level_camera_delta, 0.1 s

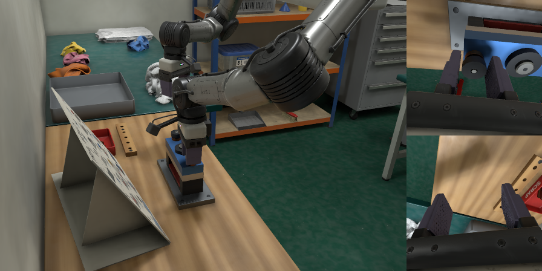R -82 444 1184, 0 100 0, -62 0 -78, 70. L -22 505 867, 0 100 1, -25 -1 97, 37. Base. Camera 633, 1 46 89, 100 -2 0

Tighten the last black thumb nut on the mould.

R500500500 L500500500499443500500
